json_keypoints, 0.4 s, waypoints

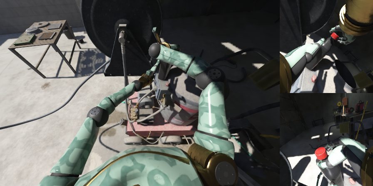R 578 -306 1059, 83 -25 -50, -28 -96 1, 47, tips 13 10 105, 18 70 105, 4 70 105. L 484 -264 987, -13 -99 -6, -99 13 8, 25, tips 47 -87 62, 22 -121 81, 4 -128 87. Head -14 54. Camera 129 -21 1341, 56 -14 -82, -25 -97 0
{"right": {"points": [477.9, -276.5, 1118.7, 587.0, -274.3, 1058.6, 568.1, -338.4, 1059.0], "thumb": [13.2, 10.4, 104.6], "index": [18.1, 69.8, 105.3], "middle": [3.8, 69.9, 105.3]}, "left": {"points": [500.0, -145.0, 994.8, 462.1, -260.9, 989.2, 506.1, -266.5, 985.6], "thumb": [46.9, -87.2, 62.4], "index": [22.3, -120.8, 81.4], "middle": [4.0, -127.9, 87.3]}, "head": [-0.249, 0.950]}

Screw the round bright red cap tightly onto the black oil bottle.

{"right": {"points": [477.4, -275.9, 1119.2, 588.6, -267.3, 1058.9, 564.4, -346.0, 1059.2], "thumb": [13.2, 2.4, 104.4], "index": [18.1, 77.6, 105.1], "middle": [3.8, 76.8, 105.1]}, "left": {"points": [499.8, -145.5, 994.8, 461.2, -261.2, 989.2, 506.5, -267.1, 985.5], "thumb": [48.0, -87.1, 62.8], "index": [22.4, -121.7, 80.8], "middle": [4.0, -130.0, 85.1]}}
